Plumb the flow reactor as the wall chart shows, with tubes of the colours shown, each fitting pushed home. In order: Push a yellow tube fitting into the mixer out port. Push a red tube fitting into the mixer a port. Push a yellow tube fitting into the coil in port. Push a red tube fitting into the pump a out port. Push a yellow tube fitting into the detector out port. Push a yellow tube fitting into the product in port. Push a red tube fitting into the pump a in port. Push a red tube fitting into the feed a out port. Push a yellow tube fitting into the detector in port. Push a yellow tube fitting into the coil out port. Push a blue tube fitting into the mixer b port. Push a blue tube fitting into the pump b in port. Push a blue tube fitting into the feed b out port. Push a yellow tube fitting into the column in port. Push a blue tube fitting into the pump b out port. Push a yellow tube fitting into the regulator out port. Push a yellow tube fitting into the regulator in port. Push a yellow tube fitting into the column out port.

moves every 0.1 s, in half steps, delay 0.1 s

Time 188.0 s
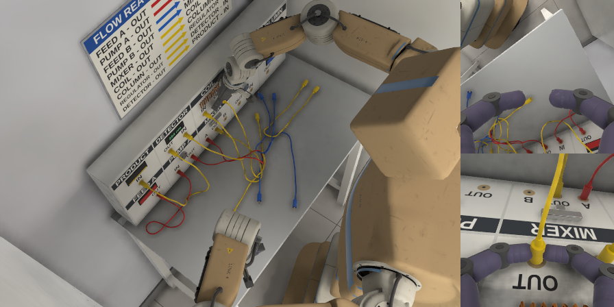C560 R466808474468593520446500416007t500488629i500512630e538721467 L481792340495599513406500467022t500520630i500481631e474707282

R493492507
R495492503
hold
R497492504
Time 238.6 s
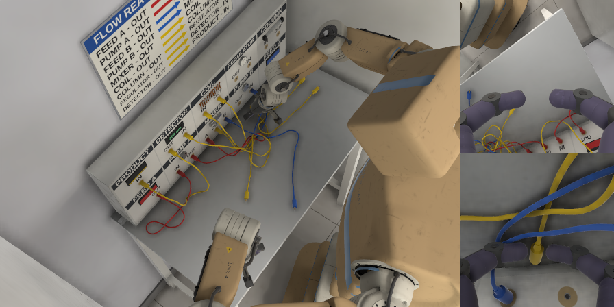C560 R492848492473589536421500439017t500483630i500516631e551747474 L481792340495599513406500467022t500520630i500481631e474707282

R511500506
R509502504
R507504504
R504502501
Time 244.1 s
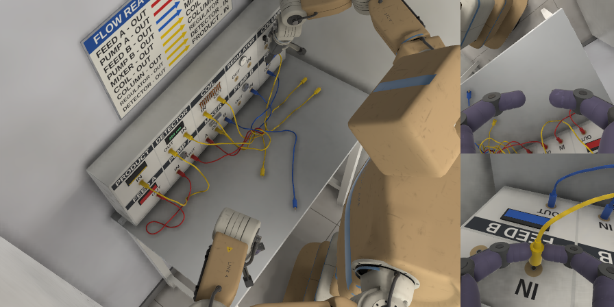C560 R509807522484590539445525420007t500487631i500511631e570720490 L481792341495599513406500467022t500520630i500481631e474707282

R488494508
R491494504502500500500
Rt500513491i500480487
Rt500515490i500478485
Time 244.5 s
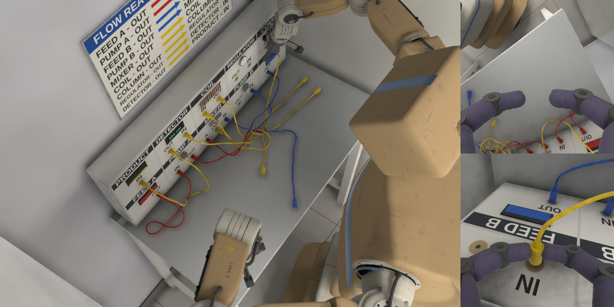C560 R508807523484590540445525420007t500487630i500511631e567720489 L481792341495599513406500467022t500520630i500481631e474707282

Rt500517488i500475482
Rt500519486i500472479
R494494501t500521483i500469474
R493494505
R489492506
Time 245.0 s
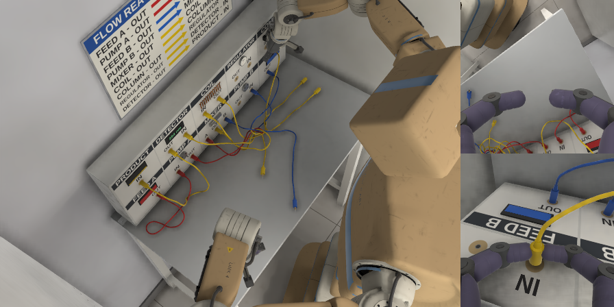C560 R508807524484590540445525420007t500488630i500511631e567720489 L481792341495599513406500467022t500520630i500481631e474707282

R486492508
R484492509
R484492509
R482492511
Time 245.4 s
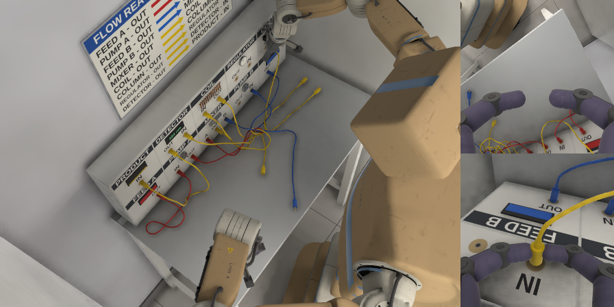C560 R507807524485591539446526420007t500488630i500511631e566721488 L481792340495599513406500467022t500520630i500481631e474707282

R479492512
R480492510
R484492507
R487492506
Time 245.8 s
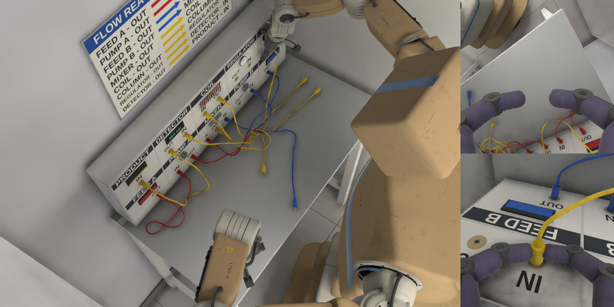C560 R506807525485591539446526420007t500488629i500512631e564721488 L481792340495599513406500467022t500520630i500481631e474708282

R491492502
R494492501
hold
hold
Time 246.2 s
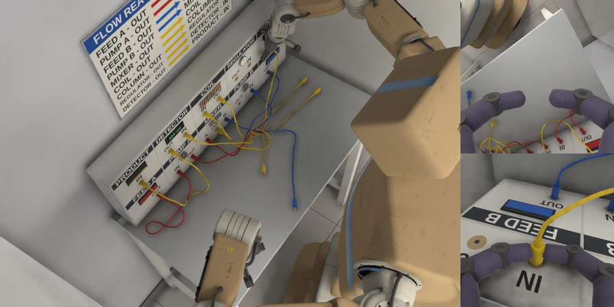C560 R506807525484590540445526420007t500488630i500512631e565721488 L481792341495599513406500467022t500520630i500481631e474708282

R496492499t500518488i500472479
R499490496t500508496i500486493
R502484492t500499500i500500501
R503474486t500497499i500502500
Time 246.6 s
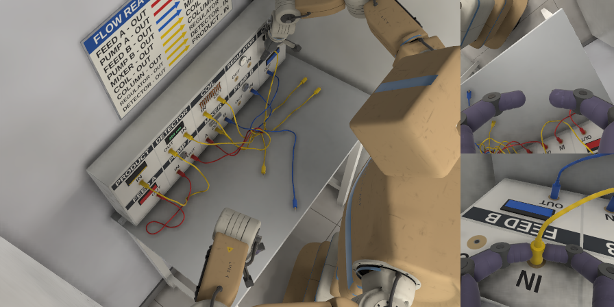C560 R506807525484590540445525420007t500488630i500511631e566721488 L481792341495599513406500467022t500520630i500481631e474707282

R500466469500498500500t500496499i500505499
R499462451500492500500t500493500i500508499
R493466431498478502500
R486470416495462503500t500497500i500504500e517482505
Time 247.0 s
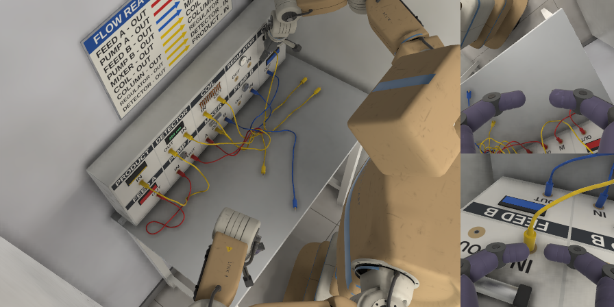C560 R505801518482590539448525418018t500482630i500517631e569717490 L481792341495599513406500467022t500520630i500481631e474707282

R480476404495454505500e515486505
R481484400495452505500e511492504
R485494399495452503500e508496502
R491504398493452503500
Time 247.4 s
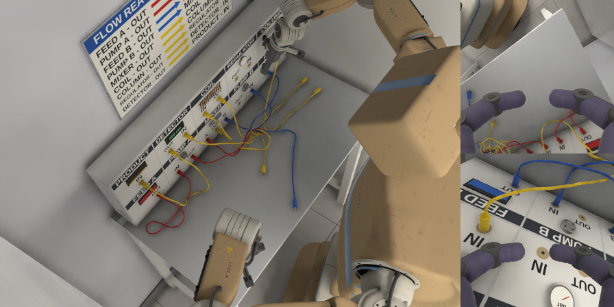C560 R501797499468590529476522405022t500480630i500519631e573714491 L481792341495599513406500467022t500520630i500481631e474707282

R502514398493452503500
R507518400493452503500
R517528405493454503500
R522534409491454502500
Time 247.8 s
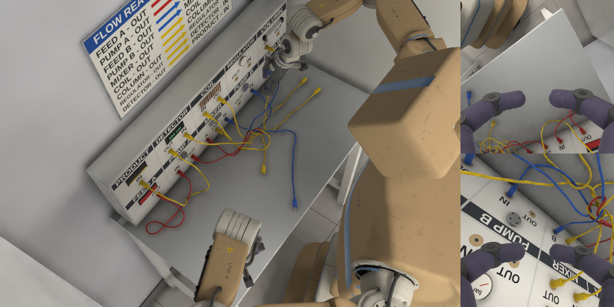C560 R501801479460591513509518402022t500480630i500519631e575717492 L481792341495599513406500467022t500520630i500481631e474708282

R526538411492454500500
R526538411492452500500
R526538411494452501500
R526538409494452501500e487522495
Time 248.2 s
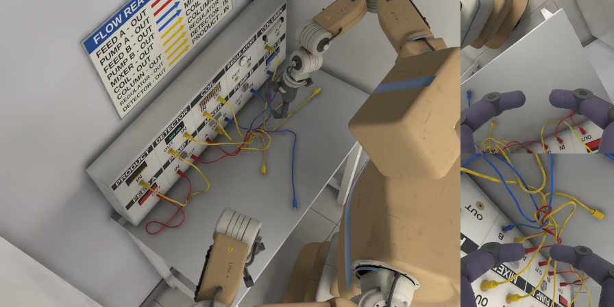C560 R505808463458591497536514408022t500480630i500519631e576721492 L481792341495599513406500467022t500520630i500481631e474708282

R524538409492452498500e477520493
R522536410492454498500e467518490
R524538411494454499500e462528484
R524538409494452499500e459532482
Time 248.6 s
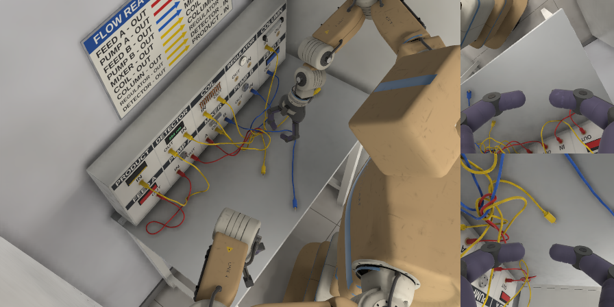C560 R510818442463590477568509427022t500480630i500519631e570727490 L481792341495599513406500467022t500520630i500481631e474707282

R524536411494454497500e452532476
R524538411494454497500e445528471
R521540412494454497500
R522542410495454495500
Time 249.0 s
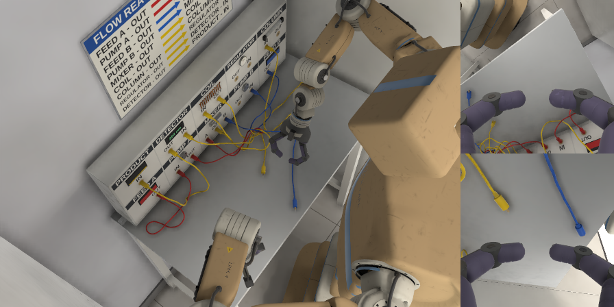C560 R516826423475590464588505453022t500480630i500519631e560733484 L481792341495599513406500467022t500520630i500481631e474707282

R522544417495456495500
R521546423497458495500
R517540436496466497500
R514532452498476498500
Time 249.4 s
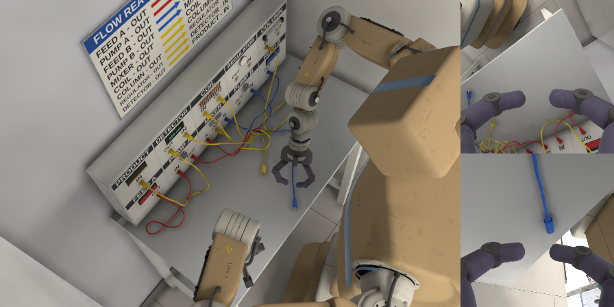C560 R519835408489589456598501479022t500480630i500519631e551739477 L481792340495599513406500467022t500520630i500481631e474707282

R509518475498488500500
R504506491500496500500
hold
hold
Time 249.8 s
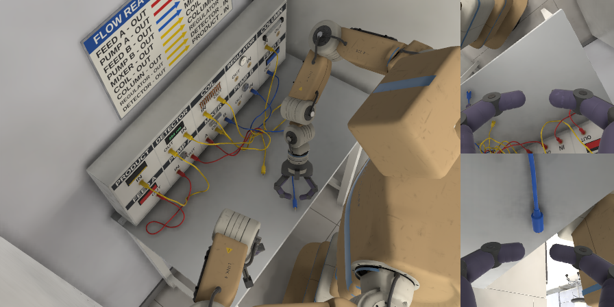C560 R521839401496589454600500490022t500480630i500519631e546743472 L481792340495599513406500467022t500520630i500481631e474707282

hold
hold
hold
R502498502
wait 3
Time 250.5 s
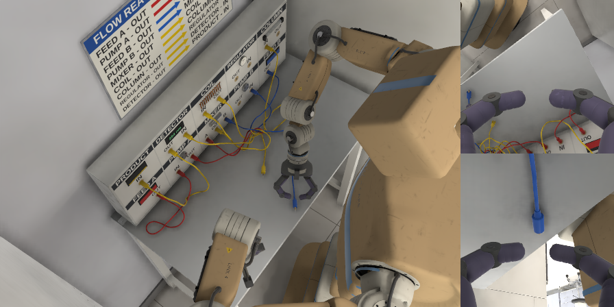C560 R521839402495589455600500490022t500480630i500519631e547743472 L481792340495599513406500467022t500520630i500481631e474707282

R504524501500488500500
R504548501500478500500
R504550499500482500500
R502534498
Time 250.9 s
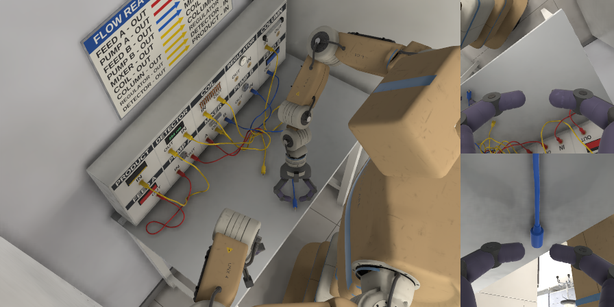C560 R521847402500589454600500501022t500480630i500519631e545747468 L481792340495599513406500467022t500520630i500481631e474707282

R502518498
hold
R502498500
hold
Rt500505500i500495500
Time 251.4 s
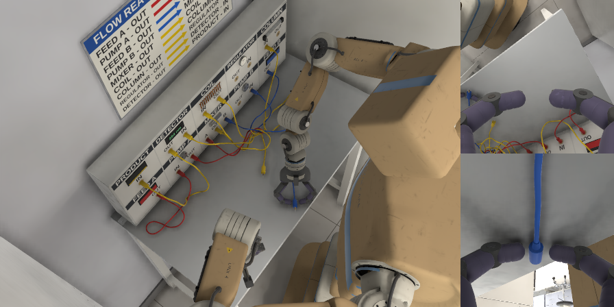C560 R521850402500589454600500501022t500480630i500519630e545749467 L481792340495599513406500467022t500520630i500481631e474707282

hold
Rt500505500i500495500
Rt500503500i500495500
Rt500502500i500495500
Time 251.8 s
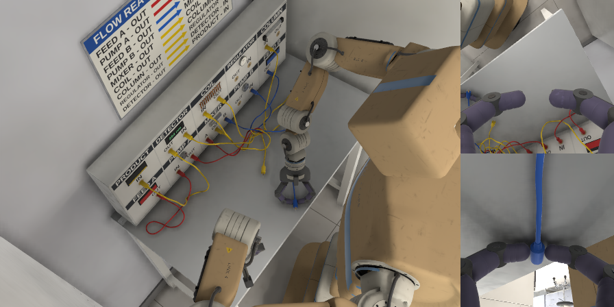C560 R521850402500589455600500501012t500486630i500514630e545749467 L481792340495599513406500467022t500520630i500481631e474707282

Rt500498500i500499500
Rt500506496i500489493
Rt500514490i500478484
Rt500519486i500472477
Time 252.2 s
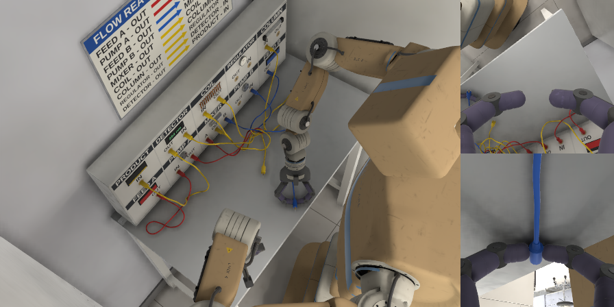C560 R521850402500589455600500501008t500486629i500511629e545749467 L481792340495599513406500467022t500520630i500481631e474707282

R502498498t500517489i500475481
Rt500515491i500477485
Rt500512494i500482490
Rt500509495i500486492
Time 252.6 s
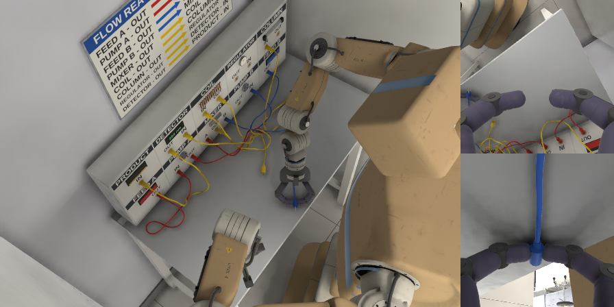C560 R521850402500589455600500501007t500487629i500511630e545749467 L481792340495599513406500467022t500520630i500481631e474707282

hold
hold
R502490500
R502478502
R499462506500506500500
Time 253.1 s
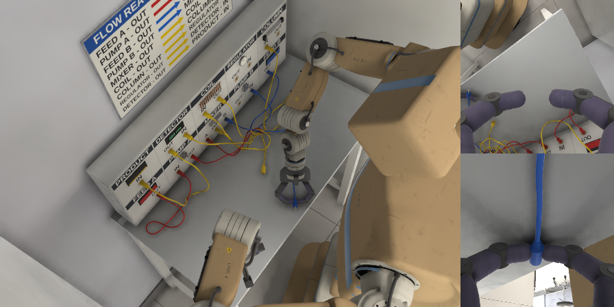C560 R521849402500589455600500501007t500487629i500511630e545749467 L481792340495599513406500467022t500520630i500481631e474707282

R498448508500514500500e506466524
R500430510500528500500e517458536
R502414513500544500500e530456545
R500406520500554500500t500510494i500484490e539454549
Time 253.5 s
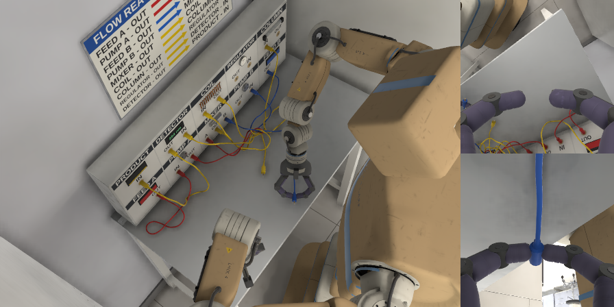C560 R520837404494589455599500487007t500487629i500511630e549740475 L481792340495599513406500467022t500520630i500481631e474707282

R498410530498556500500t500512493i500481488e541452543
R493420546498556500500t500514491i500478485e547454542
R492434562500556500500t500516489i500476482
R491456578500554498500t500518488i500473480
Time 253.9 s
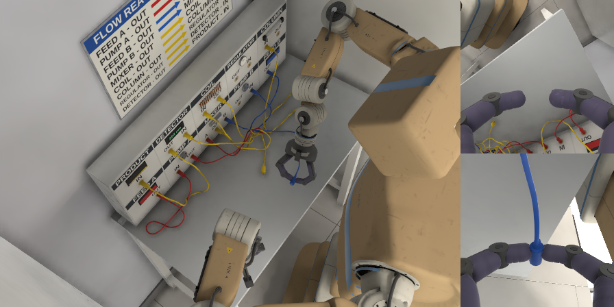C560 R519820412476589461586500449007t500487629i500511630e559731484 L481792340495599513406500467022t500520630i500481631e474707282

R491474586500554498500t500519486i500471477
R490488592500556500500t500518487i500473478
R490496592500556500500t500515490i500477483
R488500591500556500500t500511493i500481488
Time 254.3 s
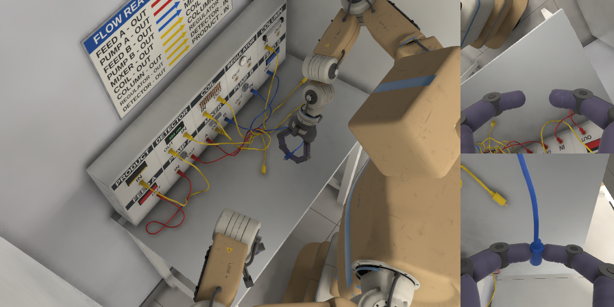C560 R517815428465589471564500423007t500487629i500511630e569728489 L481792341495599513406500467022t500520630i500481631e474707282

R486500591500556500500t500508495i500486491
R482500590502556500500
R478502590502556500500e511492504
R470504588502556500500
